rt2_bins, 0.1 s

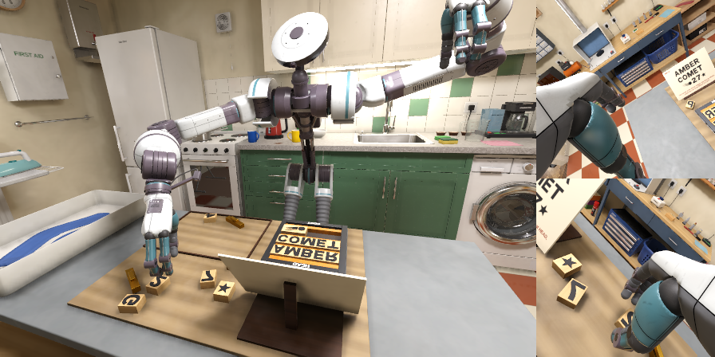R 861 -199 901, 1 2 -100, 92 38 1, 53, tips 21 21 153, 30 95 155, 6 95 155. L 535 450 1347, 0 0 -100, -100 0 0, 119, tips 21 14 152, 30 -130 154, 6 -130 154. Base. Camera 1287 231 1288, -90 -31 -32, -31 95 -5

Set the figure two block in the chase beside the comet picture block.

0 133 124 125 128 128 107 142 128 128 128 128 128 128 128 128 128 128 128 128 128 128 128 0 128 128 128 128 128 128 128 128 128 128 128 128
